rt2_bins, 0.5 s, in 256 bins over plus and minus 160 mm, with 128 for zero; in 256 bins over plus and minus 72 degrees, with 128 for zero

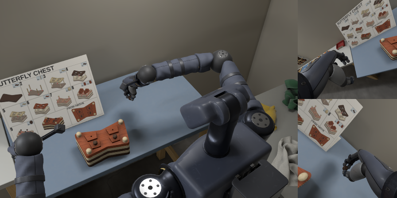R 590 -40 132, 0 1 -100, 100 1 0, 9, tips 15 33 124, 25 58 126, 6 57 125, -10 43 56, -22 41 51. L 420 450 252, 0 0 -100, -100 -10 0, 50, tips 15 -14 124, 23 -79 126, 6 -80 125, -10 -41 66, -21 -39 59. Base. Camera -297 500 1147, 57 -42 -71, -58 -81 1

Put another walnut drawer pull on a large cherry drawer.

0 81 208 137 128 128 128 255 128 128 128 128 127 128 128 128 128 128 128 128 128 128 128 128 128 128 128 128 128 122 128 128 128 128 128 128 128 128 128 128 128 128 128 128 128 128 128 128
